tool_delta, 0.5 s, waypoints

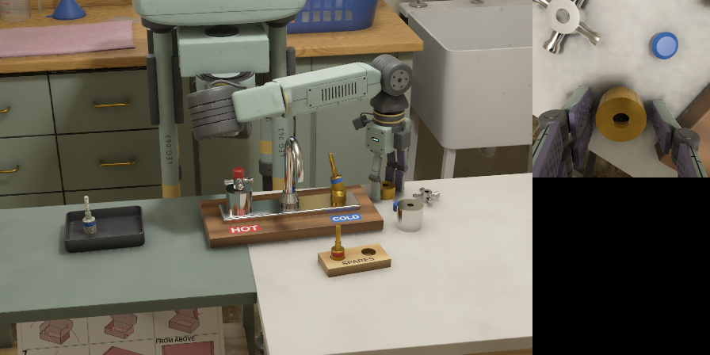R 237 816 1634, 0 100 -1, -70 0 -72, 52. Camera 838, -1 44 90, 100 2 0

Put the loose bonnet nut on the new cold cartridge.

R500500500500500500477
